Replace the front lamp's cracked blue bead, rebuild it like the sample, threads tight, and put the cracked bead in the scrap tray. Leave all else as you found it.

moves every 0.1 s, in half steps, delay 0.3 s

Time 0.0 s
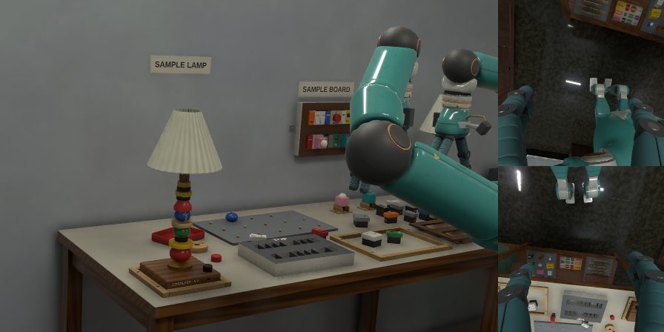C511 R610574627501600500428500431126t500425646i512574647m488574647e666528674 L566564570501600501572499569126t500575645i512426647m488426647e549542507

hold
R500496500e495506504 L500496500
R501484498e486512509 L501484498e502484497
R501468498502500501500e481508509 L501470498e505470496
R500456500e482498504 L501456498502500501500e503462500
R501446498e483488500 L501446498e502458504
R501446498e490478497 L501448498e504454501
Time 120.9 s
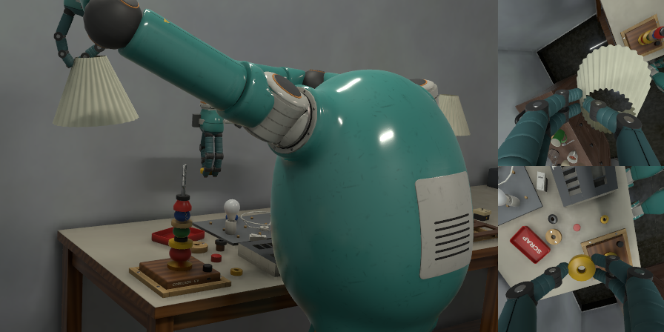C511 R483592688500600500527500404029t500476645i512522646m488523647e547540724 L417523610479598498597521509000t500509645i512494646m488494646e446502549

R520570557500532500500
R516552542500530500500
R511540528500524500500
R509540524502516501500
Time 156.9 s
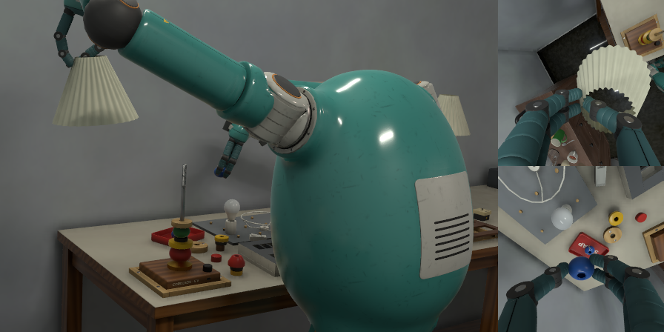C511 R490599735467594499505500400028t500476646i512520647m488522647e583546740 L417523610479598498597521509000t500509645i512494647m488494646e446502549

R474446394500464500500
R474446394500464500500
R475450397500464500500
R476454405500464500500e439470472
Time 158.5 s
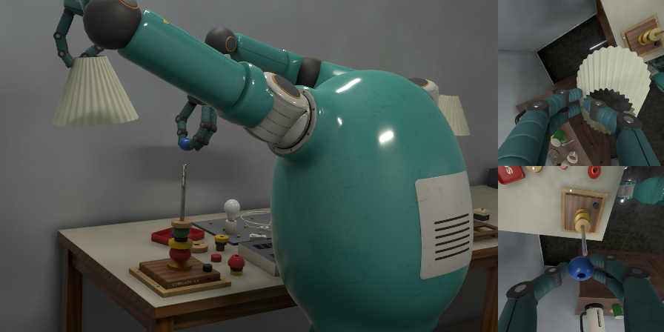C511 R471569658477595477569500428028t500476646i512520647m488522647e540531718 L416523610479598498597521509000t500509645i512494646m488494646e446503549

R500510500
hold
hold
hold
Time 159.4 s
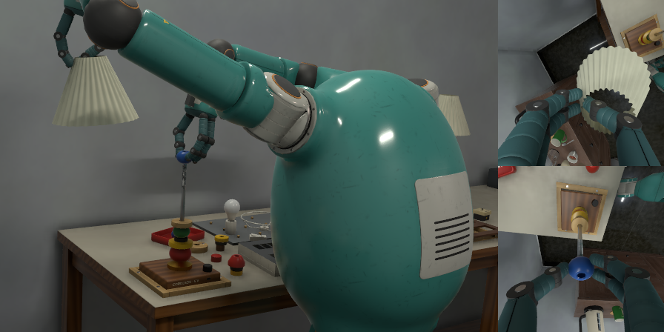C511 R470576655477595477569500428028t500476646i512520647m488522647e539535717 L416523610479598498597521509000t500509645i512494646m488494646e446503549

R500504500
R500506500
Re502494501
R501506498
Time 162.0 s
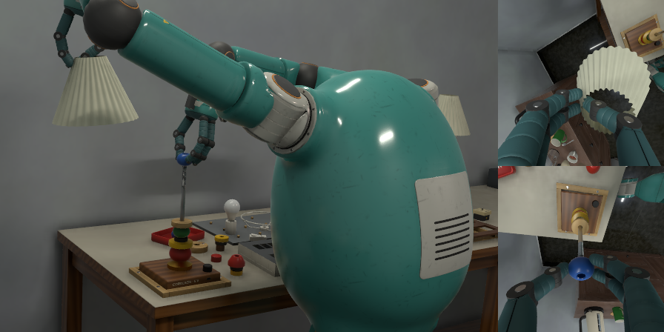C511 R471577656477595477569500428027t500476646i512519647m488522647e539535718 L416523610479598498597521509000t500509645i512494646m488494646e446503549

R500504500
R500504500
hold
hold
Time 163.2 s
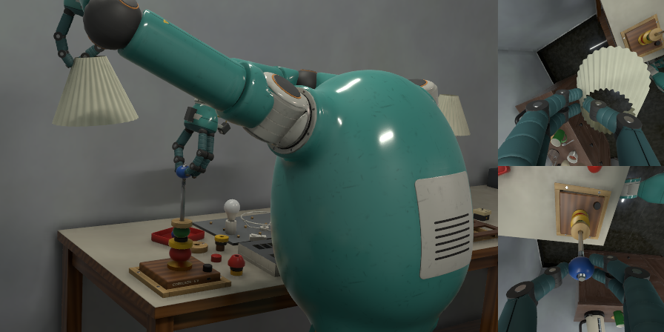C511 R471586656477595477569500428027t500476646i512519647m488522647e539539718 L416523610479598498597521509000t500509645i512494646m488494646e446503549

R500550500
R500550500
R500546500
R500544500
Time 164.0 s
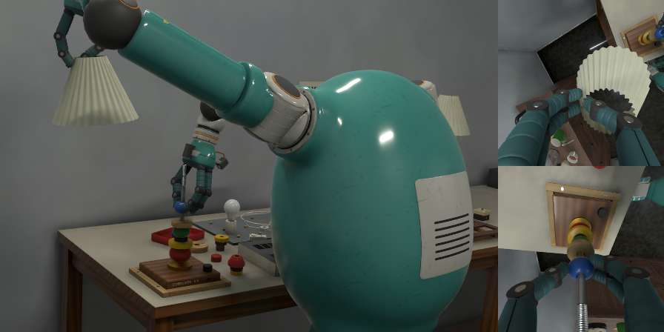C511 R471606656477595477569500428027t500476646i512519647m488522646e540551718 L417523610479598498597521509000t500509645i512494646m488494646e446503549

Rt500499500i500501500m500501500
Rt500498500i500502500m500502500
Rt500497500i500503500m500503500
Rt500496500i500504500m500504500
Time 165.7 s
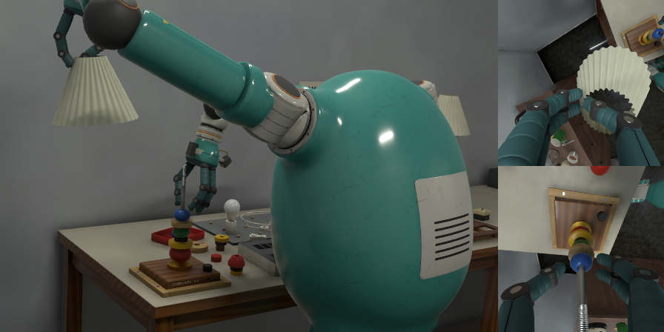C511 R474604659477595477569500428042t500470646i512529647m488529647e542551720 L416523610479598498597521509000t500509645i512494646m488494646e446503549

R575564523500516500500m500502500
R572574516500520500500i500501500
R568576513500520500500
R554574511500514500500
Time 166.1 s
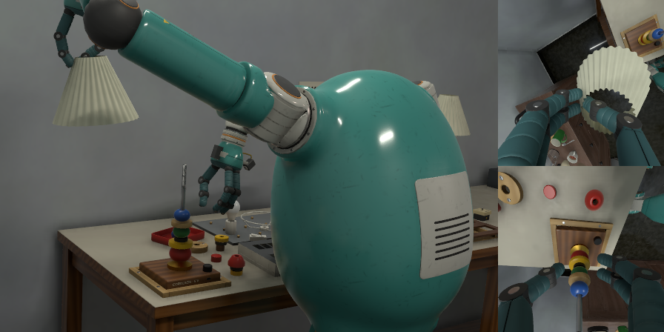C511 R488609667475594479566500424045t500468645i512531646m488530647e556553730 L417523610479598498597521509000t500509645i512494646m488494646e446503549

R540570507498508499500
R522558504
R509542502
R502522501
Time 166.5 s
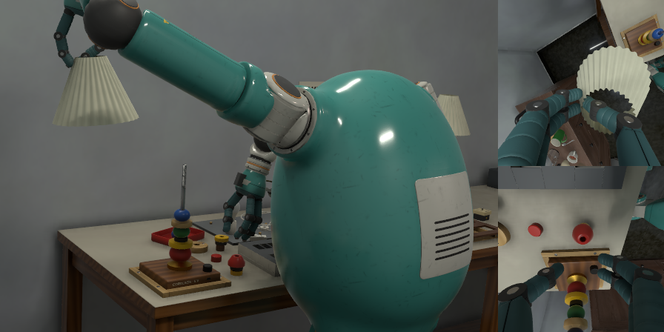C511 R502625670472594482556500417046t500468645i512531646m488531647e569563734 L417523610479598498597521509000t500509645i512494646m488494646e446503549

hold
hold
hold
R498514499
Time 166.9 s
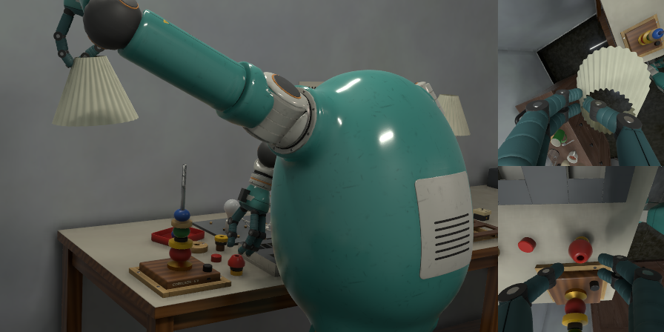C511 R504632670473594482555500417046t500468645i512531646m488531647e573568733 L416523610479598498597521509000t500509645i512494646m488494646e446503549

R497530500
R499536502
R499534502
R500528500
R501518498
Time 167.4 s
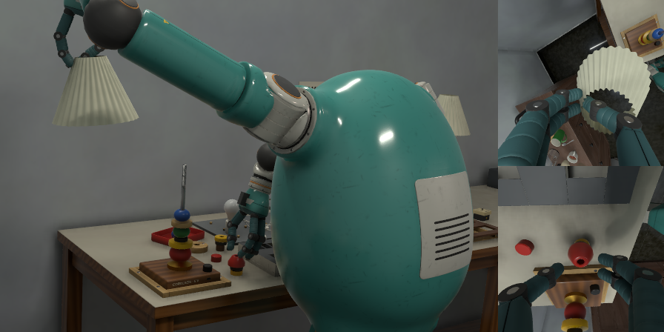C511 R504635670473594482555500417046t500468645i512531646m488531647e573570732 L416523610479598498597521509000t500509645i512494646m488494646e446503549

R500508500
hold
hold
Rt500504500i500496500m500496500
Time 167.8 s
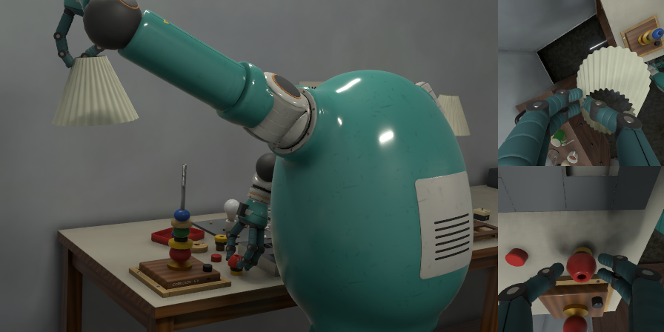C511 R504641671473594482555500417046t500468645i512531646m488531647e573573731 L417523610479598498597521509000t500509645i512494646m488494646e446503549

Ri500495500m500495500
Rt500504500m500495500
Rt500504500i500495500m500495500
Rt500504500i500495500m500495500
Rt500499500m500499500
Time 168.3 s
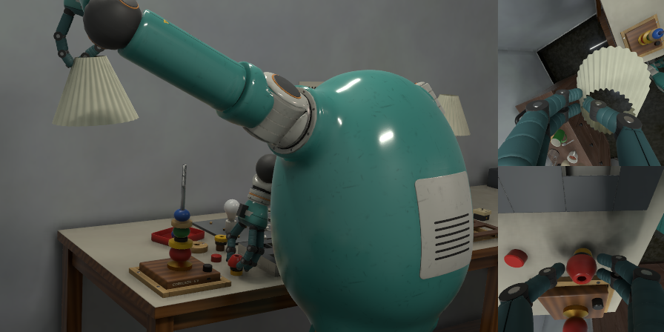C511 R504642671473594482555500417043t500469645i512530646m488529647e573574731 L417523610479598498597521509000t500509645i512494646m488494646e446503549

Rt500499500i500499500
Rt500504499i500499499m500497499
Rt500509498i500497499m500494498
Rt500510498i500496499
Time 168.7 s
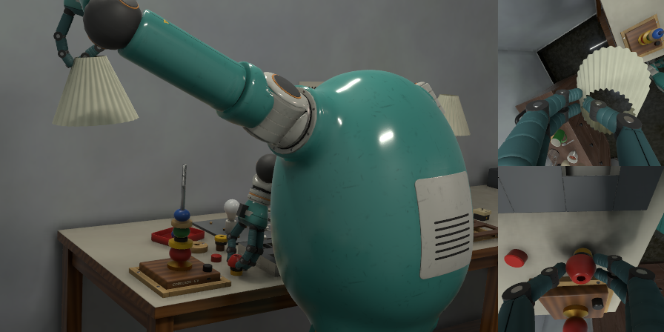C511 R504642671473594482555500417036t500471645i512524647m488525647e573574731 L417523610479598498597521509000t500509645i512494646m488494646e446503549

Rt500508498i500495499
Rm500493499
hold
hold
R500490500
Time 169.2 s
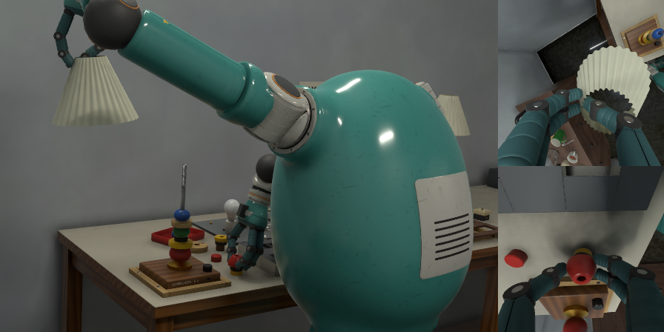C511 R504642671473594482555500417034t500474645i512524646m488525646e573574731 L416523610479598498597521509000t500509645i512494646m488494646e446503549

R500476500
R500460500
R500446500
R495424496501498498500
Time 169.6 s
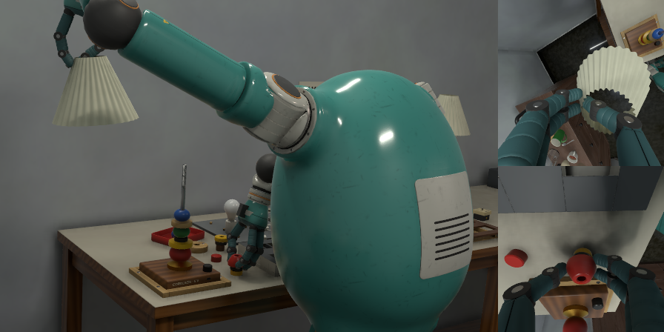C511 R504641670473594482555500417034t500473645i512524646m488525647e573573731 L416523610479598498597521509000t500509645i512494646m488494646e446503549

R488406493500496500500
R480394490500494500500
R474390488500490500500
R471384486500488500500
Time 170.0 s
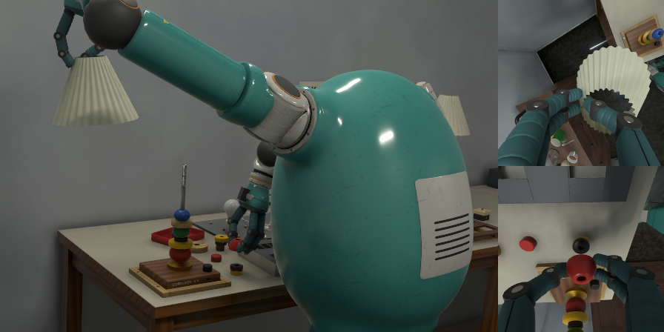C511 R503629670473595482556500417034t500473645i512524646m488525647e571566733 L417523610479598498597521509000t500509645i512494646m488494646e446503549

R469384485501488498500
R469384485501490498500
R468388486500490500500
R460394483500490500500
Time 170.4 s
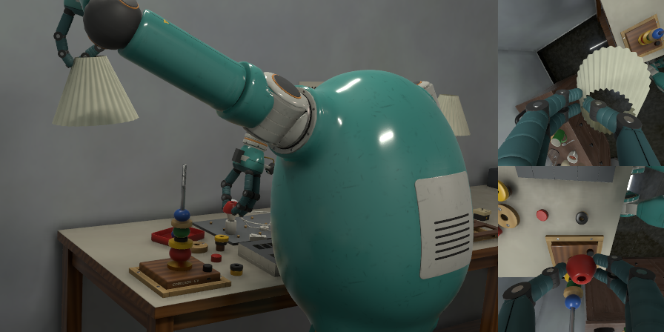C511 R498605668474594480561500421034t500473645i512524646m488525647e564552734 L416523610479598498597521509000t500509645i512494646m488494646e446503549

R452406477500490500500
R435434470
R422464464e437470451
R425488467e446482452
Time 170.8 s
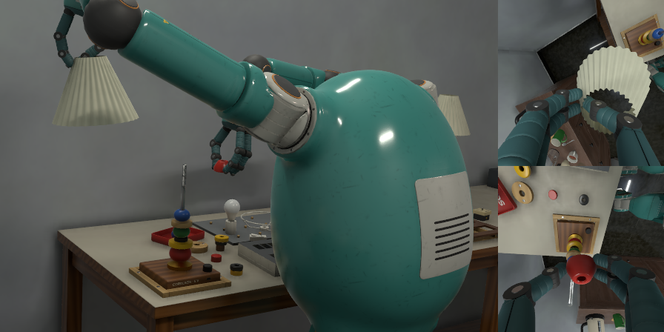C511 R490580665476595479567500426034t500473645i512524646m488525647e555538730 L417523610479598498597521509000t500509645i512494646m488494646e446503549

R440502473499500502500
R465518484
R486534495
R496532502
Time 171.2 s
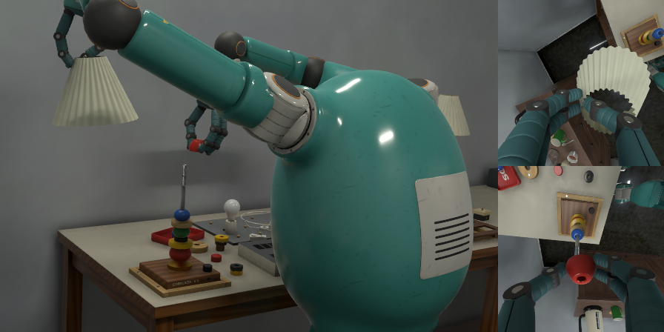C511 R475571658477595478569500427034t500473645i512524646m488525647e542531720 L416523610479598498597521509000t500509645i512494646m488494646e446503549

R499522502
hold
R501502498
hold
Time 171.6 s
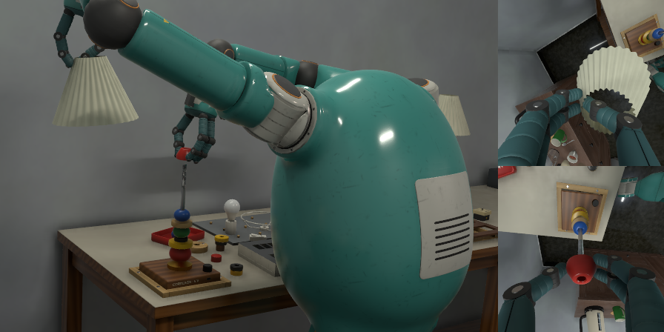C511 R470576656476594477569500428034t500473645i512524646m488525647e539534717 L416523610479598498597521509000t500509645i512494646m488494646e446502549

hold
hold
R499502502
hold
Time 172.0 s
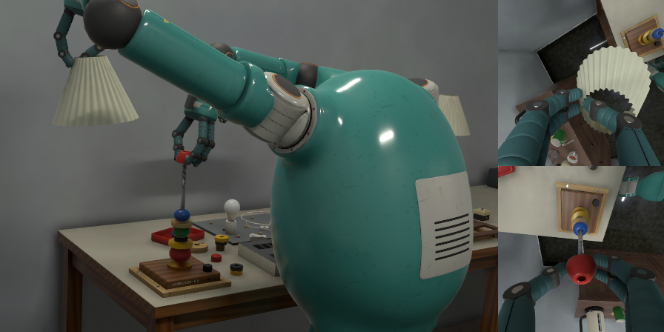C511 R470577656476594477569500427034t500473645i512524646m488525647e539535717 L417523610479598498597521509000t500509645i512494646m488494646e446502549

R500504500
R500504500
R500506500
hold
R500504500
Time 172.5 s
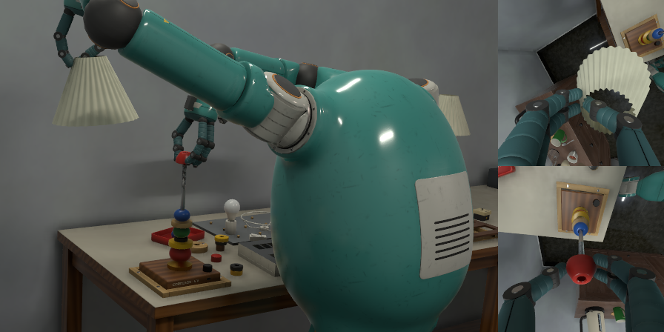C511 R470578656476594477569500427034t500473645i512524646m488525647e539535717 L416523610479598498597521509000t500509645i512494646m488494646e446502549

R500504500
R500506500
hold
R500506500
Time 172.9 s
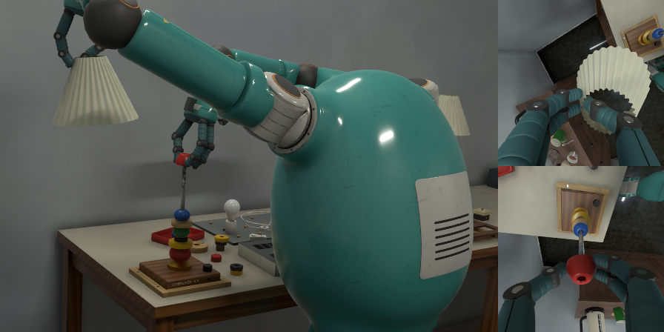C511 R470579656476594477569500427034t500473645i512524646m488525647e539535718 L416523610479598498597521509000t500509645i512494646m488494646e446502549

R500500500
hold
hold
hold
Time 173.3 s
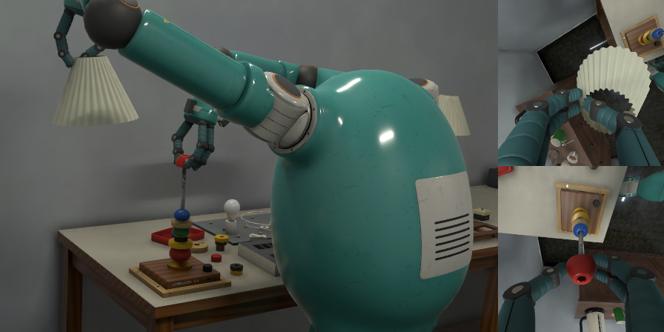C511 R470580656476594477569500427034t500474645i512524646m488525647e539536718 L417523610479598498597521509000t500509645i512494646m488494646e446502549

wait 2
R500502500
hold
R502502501
hold
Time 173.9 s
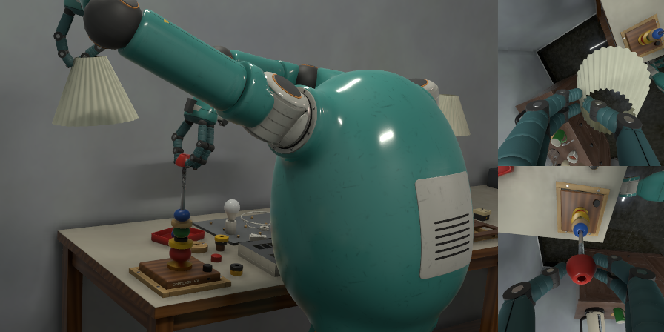C511 R470579656476594477569500427034t500474645i512524646m488525647e539536717 L416523610479598498597521509000t500509645i512494646m488494646e446502549

hold
hold
R500502500
hold
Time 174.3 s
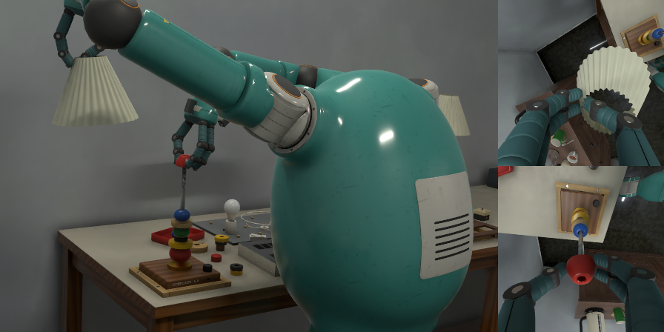C511 R470580656476594477569500427034t500474645i512524646m488525647e539536718 L416523610479598498597521509000t500509645i512494646m488494646e446502549

R498504499
hold
R500502500
hold
hold
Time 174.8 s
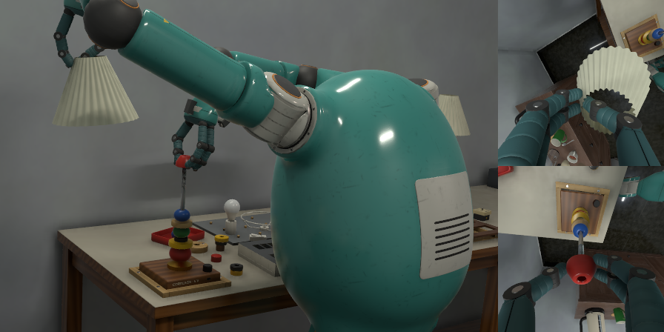C511 R470580656476594477569500427034t500474645i512524646m488525647e539536718 L417523610479598498597521509000t500509645i512494646m488494646e446502549

hold
R500518500
R500538500
R500550500
R500554500
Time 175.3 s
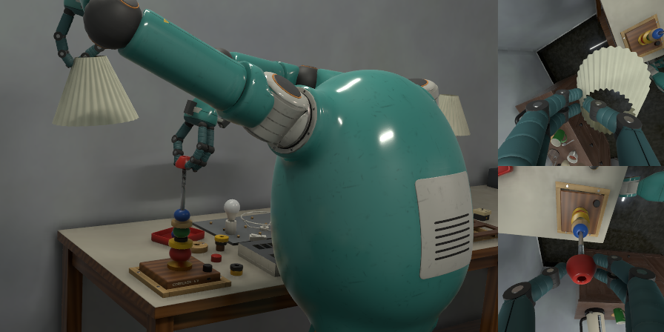C511 R470580656476594477569500427034t500474645i512524646m488525647e539536718 L417523610479598498597521509000t500509645i512494646m488494646e446502549

R500556500
R500556500
R500554500
R500548500
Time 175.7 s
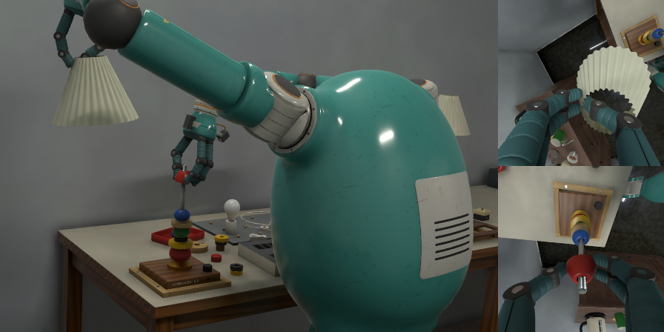C511 R470590656476594477569500427034t500474645i512524646m488525647e540542718 L416523610479598498597521509000t500509645i512494646m488494646e446502549

R500536500
R500522500t500505499i500497499m500494498
R500512500t500502500i500499500m500498500
Rt500499500i500501500m500501500
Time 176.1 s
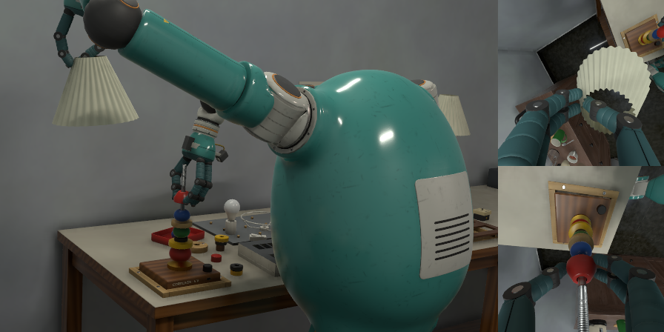C511 R470602656476594477569500428034t500474645i512524646m488525647e540549718 L416523610479598498597521509000t500509645i512494646m488494646e446502549

Rt500498500i500502500m500502500
Rt500497500i500504500m500504500
Rt500496500i500505500m500504500
Rt500497500m500505500
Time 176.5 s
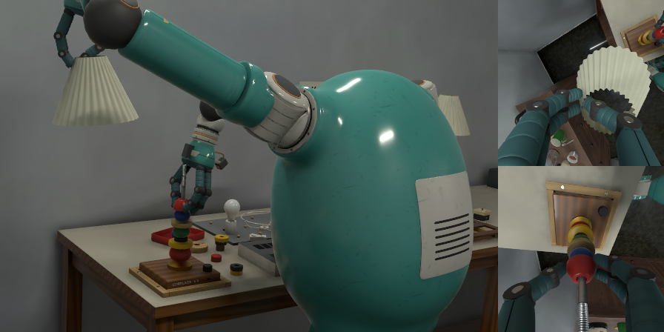C511 R470605655476594477569500428035t500473646i512525646m488526647e540551718 L417523610479598498597521509000t500509645i512494646m488494646e446502549

Ri500503500m500503500
hold
hold
R502480501i500501500
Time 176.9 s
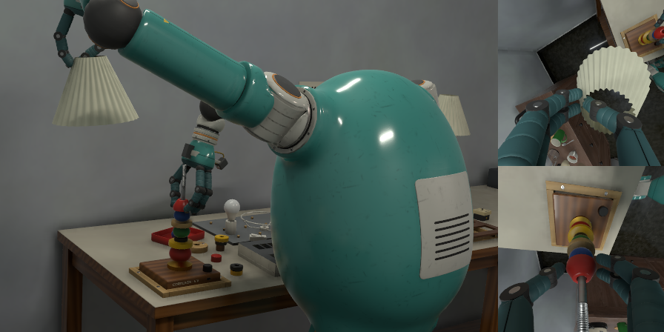C511 R470605655476594477569500428043t500469645i512529646m488530647e540551718 L417523610479598498597521509000t500509645i512494646m488494646e446502549

R507462508
R525460523
R545474541
R559500548502502497500e552492544
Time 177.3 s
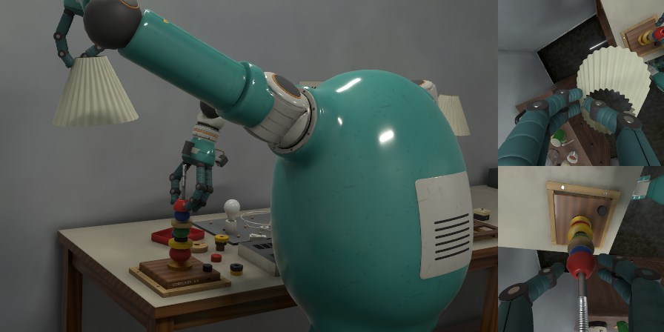C511 R470602656476594477569500428045t500468645i512531646m488531647e540550718 L416523610479598498597521509000t500509645i512494646m488494646e446502549

R564526545505504494500t500504500i500496500m500495499e551500538
R560550530508508489500t500505500i500495500
R554568515515510484500t500501500i500499500m500499500
R553582509518514479500t500504499i500497499m500497499
